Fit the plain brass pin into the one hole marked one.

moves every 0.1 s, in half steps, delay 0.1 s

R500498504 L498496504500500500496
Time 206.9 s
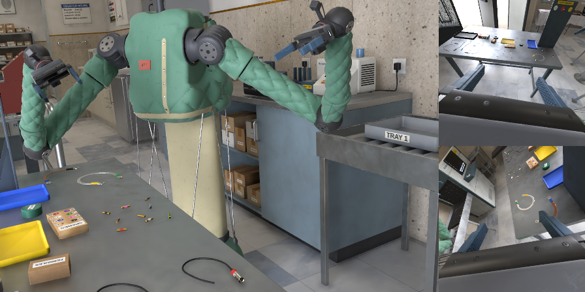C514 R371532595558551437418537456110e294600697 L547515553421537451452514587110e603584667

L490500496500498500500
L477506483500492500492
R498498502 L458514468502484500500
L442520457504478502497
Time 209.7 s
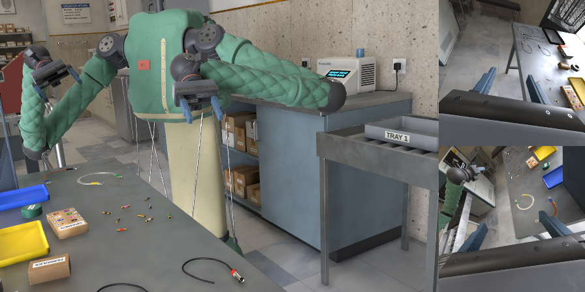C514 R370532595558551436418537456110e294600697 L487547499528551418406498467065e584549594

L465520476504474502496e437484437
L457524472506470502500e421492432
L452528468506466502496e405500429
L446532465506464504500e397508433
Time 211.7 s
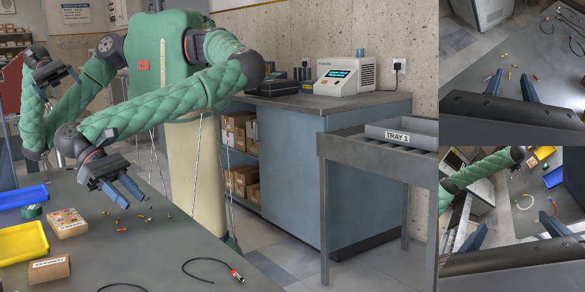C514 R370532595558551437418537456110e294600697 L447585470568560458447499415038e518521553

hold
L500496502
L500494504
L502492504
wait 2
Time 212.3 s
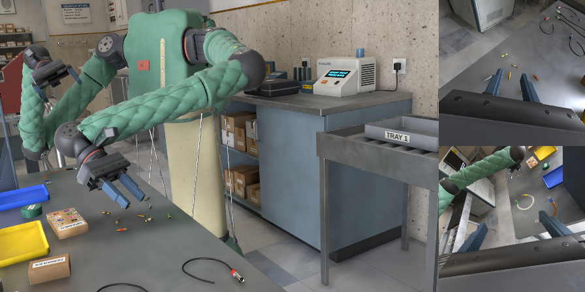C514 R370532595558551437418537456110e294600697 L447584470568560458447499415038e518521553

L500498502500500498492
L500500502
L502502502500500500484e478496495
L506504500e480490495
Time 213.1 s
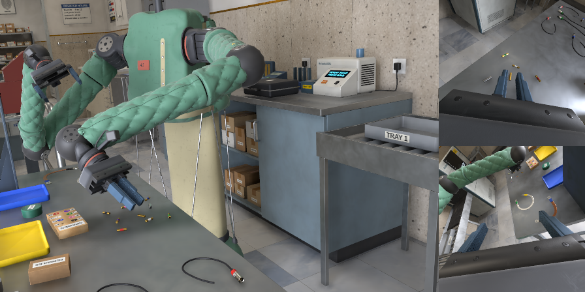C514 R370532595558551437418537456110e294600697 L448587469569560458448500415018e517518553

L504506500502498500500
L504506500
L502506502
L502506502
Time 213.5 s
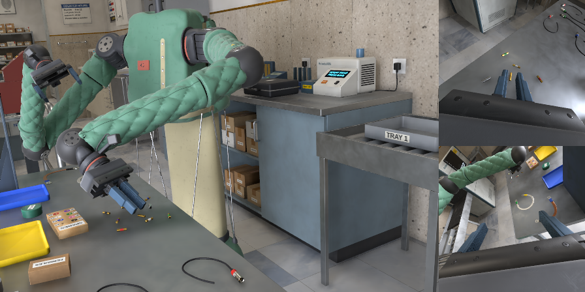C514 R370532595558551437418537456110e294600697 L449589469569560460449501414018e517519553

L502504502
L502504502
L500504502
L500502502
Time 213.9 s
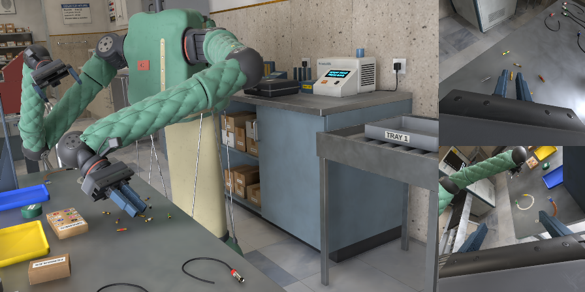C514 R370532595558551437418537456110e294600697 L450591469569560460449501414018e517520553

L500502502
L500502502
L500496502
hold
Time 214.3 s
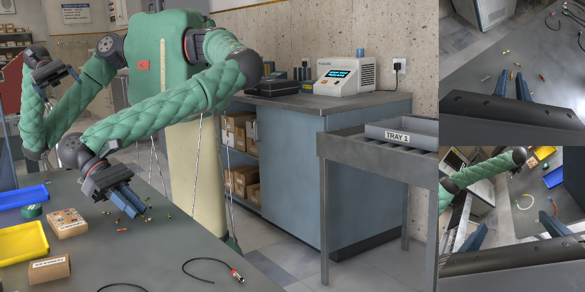C514 R370532595558551437418537456110e294600697 L449591469569560459449501414018e516520553

hold
hold
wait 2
L502496502500500500482
hold
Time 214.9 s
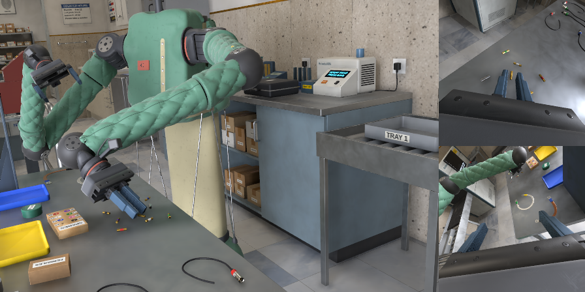C514 R370532595558551437418537456110e294600697 L449591469569560460449501414018e517520553

hold
hold
L500494504
L498480502500498504500
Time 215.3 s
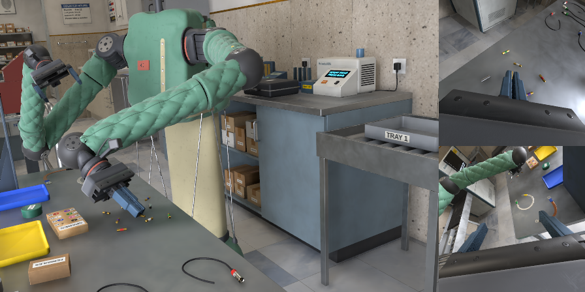C514 R370532595558551437418537456110e294600697 L449591469569560460449501414004e517520553

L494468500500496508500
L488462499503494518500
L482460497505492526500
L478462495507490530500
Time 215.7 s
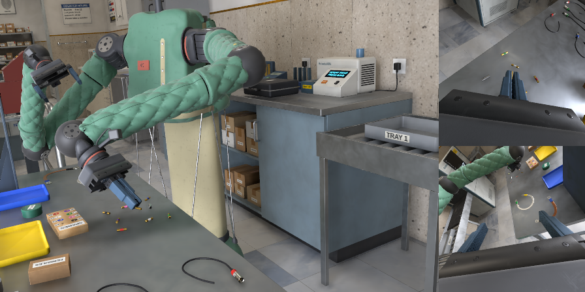C514 R370532595558551437418537456110e294600697 L448585468564567463452497412004e518518553

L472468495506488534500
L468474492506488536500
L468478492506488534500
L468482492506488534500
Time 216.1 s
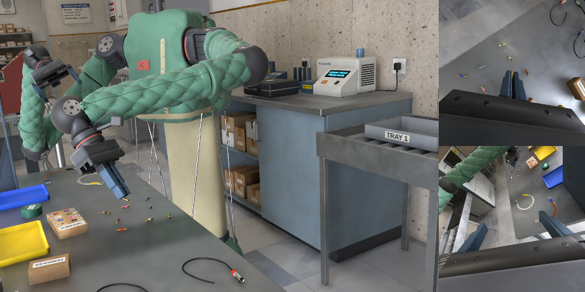C514 R370532595558551437418537456110e294600697 L441579466546585472463490408004e520518553

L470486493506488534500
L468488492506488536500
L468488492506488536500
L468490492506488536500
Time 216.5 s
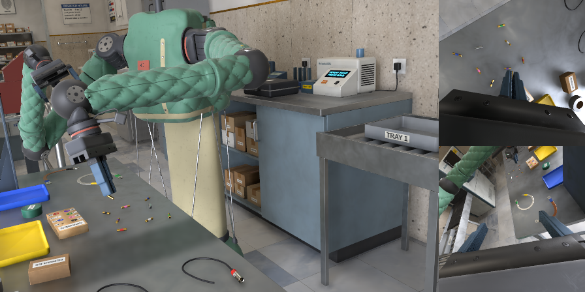C514 R370532595558551437418537456110e294600697 L434576464524595480475486404004e521521554

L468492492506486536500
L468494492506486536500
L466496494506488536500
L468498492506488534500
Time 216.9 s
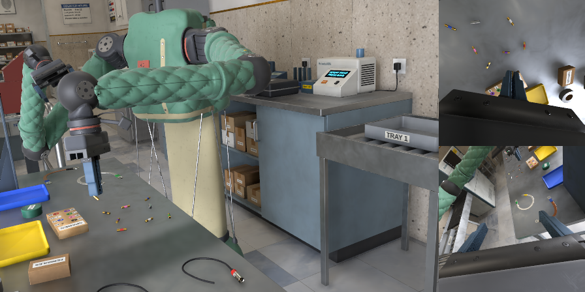C514 R370532595558551437418537456110e294600697 L427576462500599486488486402004e522526555

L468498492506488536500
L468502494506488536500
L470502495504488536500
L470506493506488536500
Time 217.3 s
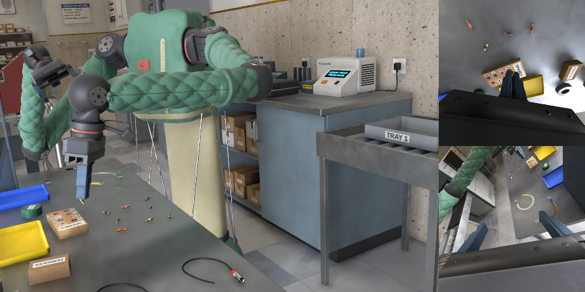C514 R370532595558551437418537456110e294600697 L420577460475596489500489401004e523532556

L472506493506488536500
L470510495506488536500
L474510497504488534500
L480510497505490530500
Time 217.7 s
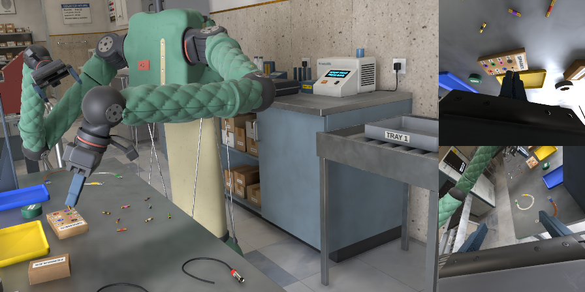C514 R370532595558551437418537456110e294600697 L414580458452587490511495401004e525540558

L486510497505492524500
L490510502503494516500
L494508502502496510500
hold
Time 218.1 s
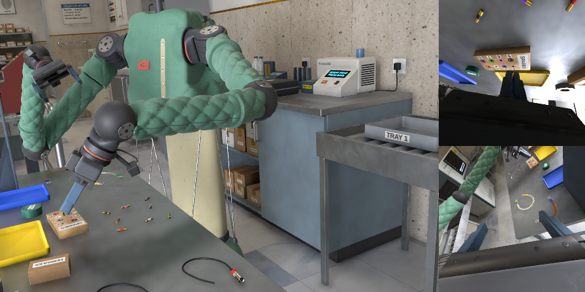C514 R370532595558551437418537456110e294600697 L412582457441580490516500401004e526545560

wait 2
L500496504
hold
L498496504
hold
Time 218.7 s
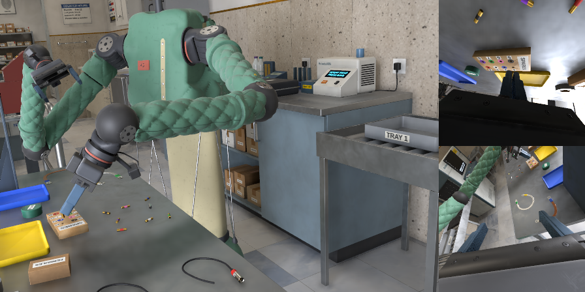C514 R370532595558551437418537456110e294600697 L412583457441580490517500401004e526546560

L498496504
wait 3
L500500500
L500502500
L500504500
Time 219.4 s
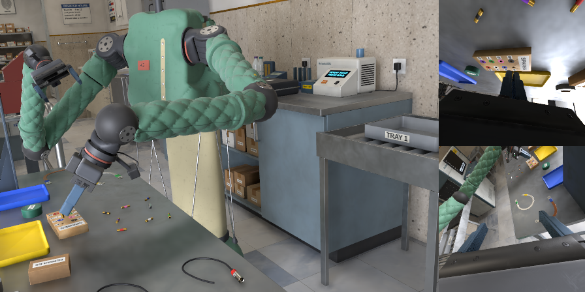C514 R370532595558551437418537456110e294600697 L412583457441580490517500401004e526546560

L500504502
L498502504
L498500504
L500500502
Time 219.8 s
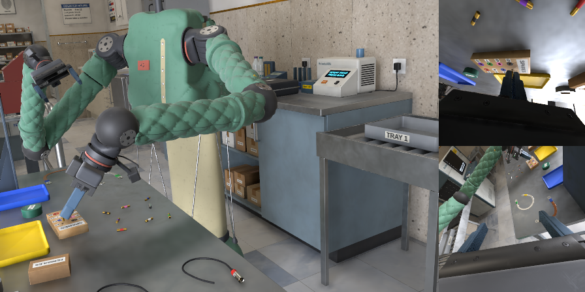C514 R370532595558551437418537456110e294600697 L412585457441580490517500401004e525546560

L500500502
L500500502
L500500504
L500500504
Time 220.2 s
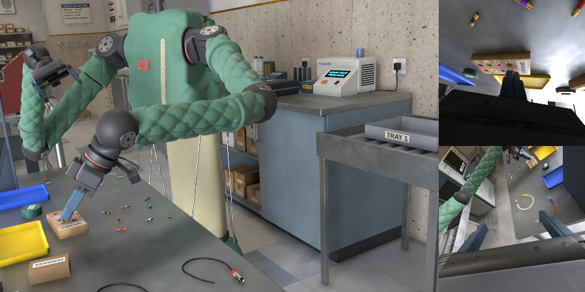C514 R370532595558551437418537456110e294600697 L412586457441580490517500401004e525547561

L500500502
L500502502
L500504502
hold
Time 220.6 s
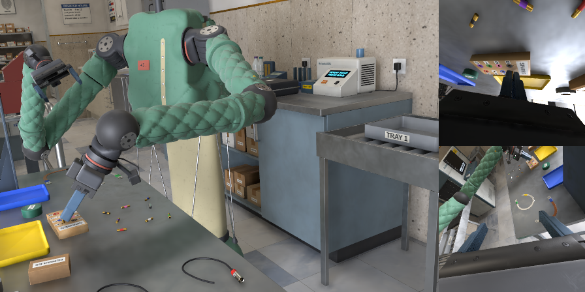C514 R370532595558551437418537456110e294600697 L412586457440580490516500401004e525547561

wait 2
L500498502
L500492502
hold
L500492504
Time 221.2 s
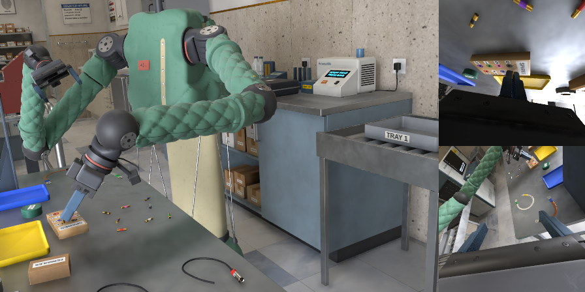C514 R370533594558551437418537456110e294600697 L412585457441580490517500401004e525547561

L500494506
L500496504
L500502502
L498504502
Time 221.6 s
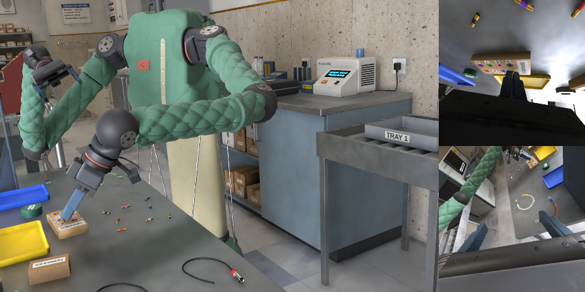C514 R371532595558551437418537456110e294600697 L412585457441580490517500401004e525547561

L498504504
L500506504
hold
hold
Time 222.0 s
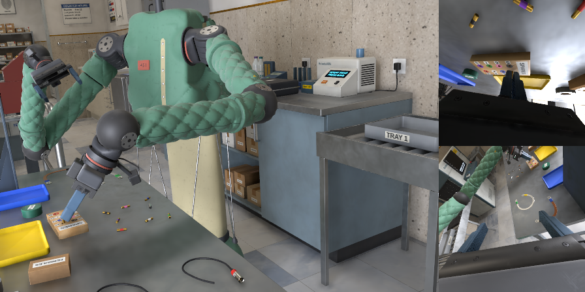C514 R370532595558551437418537456110e294600697 L412586457440579489517499401004e526547561

L500500504502500496500
L500494504
L498490504
L498488504
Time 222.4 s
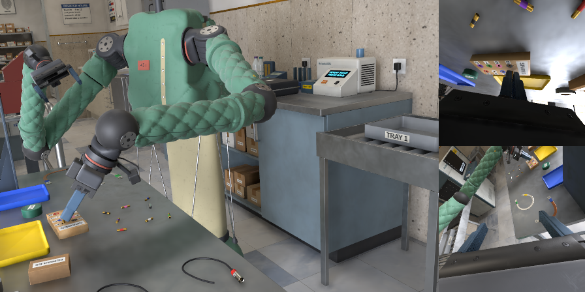C514 R370533594558551437418537456110e294600697 L412586457441580490517500401004e525546560

L498488504
hold
hold
L500496502
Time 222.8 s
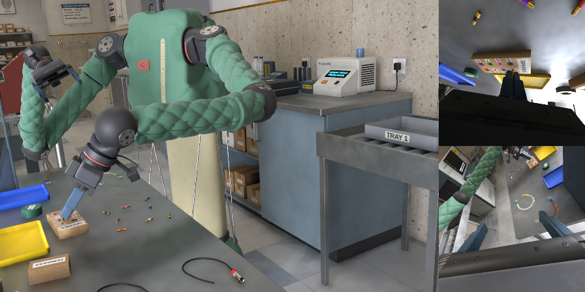C514 R370532595558551437418537456110e294600697 L412585457441581490517500401004e525546560

hold
hold
hold
L500494502
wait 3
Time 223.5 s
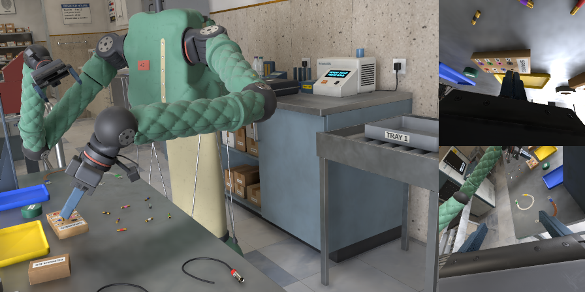C514 R370532595558551437418537456110e294600697 L412584457441581490517500401004e525546560

L498498502500500502500
L498498502498500508500
L500500504498500510500
L500500504
L498500504
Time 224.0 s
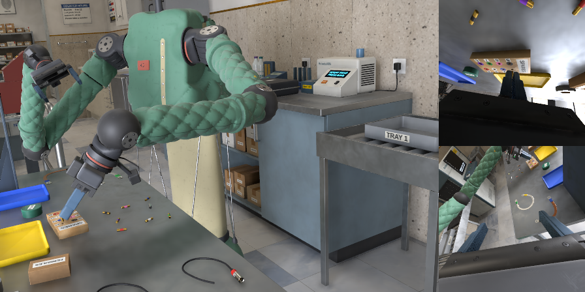C514 R370532595558551437418537456110e294600697 L412585457438578490517500401004e526548561

L498500502
L500500502
L500500502
hold
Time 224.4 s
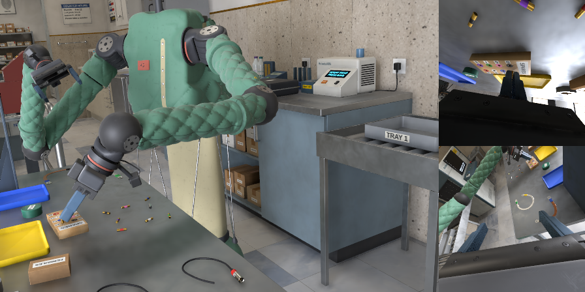C514 R370532595558551437418537456110e294600697 L412586457438577490517500401004e526548561

L500500504
hold
L500500502
L500498502
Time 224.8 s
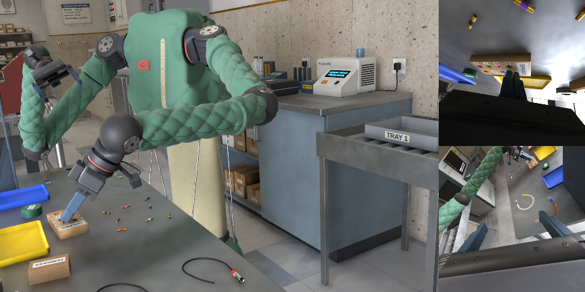C514 R370532595558551437418537456110e294600697 L412587457438577490517500401004e526549561

hold
hold
L498496504500500500516
hold
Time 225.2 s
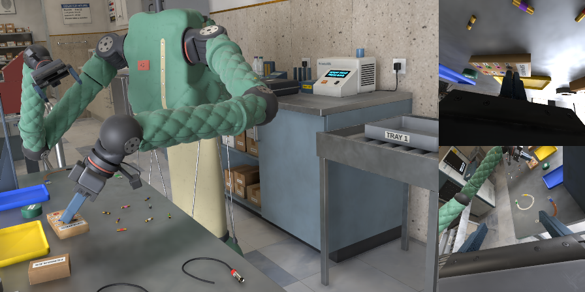C514 R370532595558551437418537456110e294600697 L412587457438577490517500401005e526549561

L500496502
hold
L500494502500500500506
L504480504
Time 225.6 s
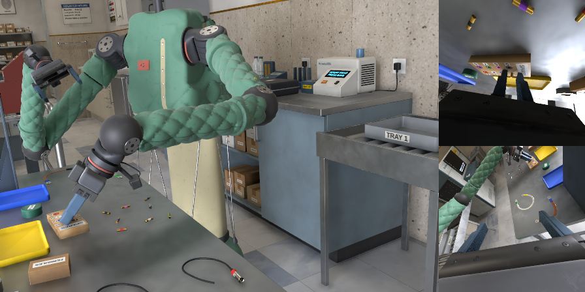C514 R370532595558551437418537456110e294600697 L412587457438577490517500401026e526549561

L510464504498500500512
L522448507
L534440510500500500511
L542442510
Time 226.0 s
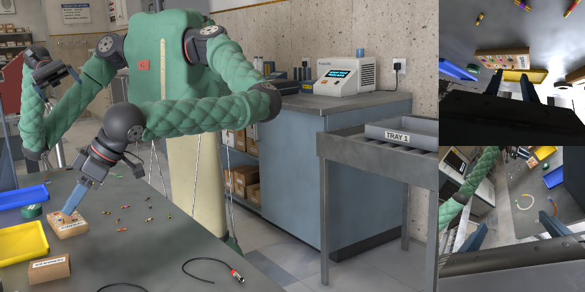C514 R370532595558551437418537456110e294600697 L416577458438577489517500401049e531545562

L538454508500500500511
L530464507
L520474505
L508486504
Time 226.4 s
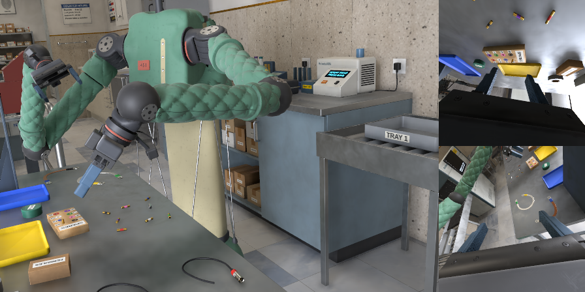C514 R370532595558551437418537456110e294600697 L423570459438577489517500401060e537542563

hold
hold
hold
hold
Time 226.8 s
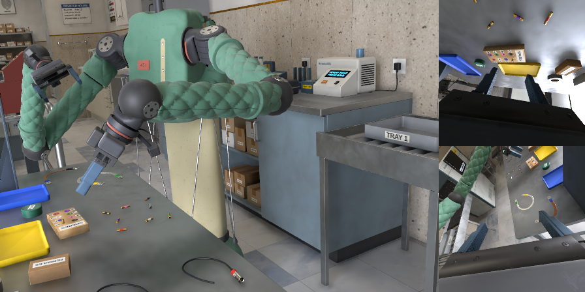C514 R370532595558551437418537456110e294600697 L423570459438577489517500401060e537542563

hold
hold
L500496504
hold
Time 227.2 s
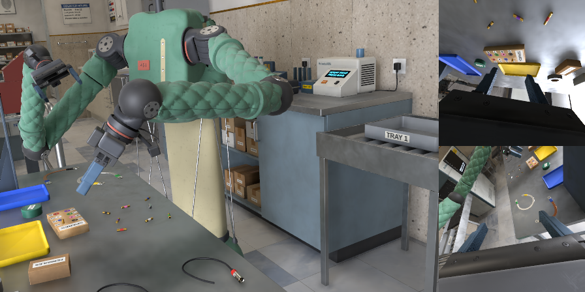C514 R370532595558551437418537456110e294600697 L423570459438577489517500401060e538542563

done
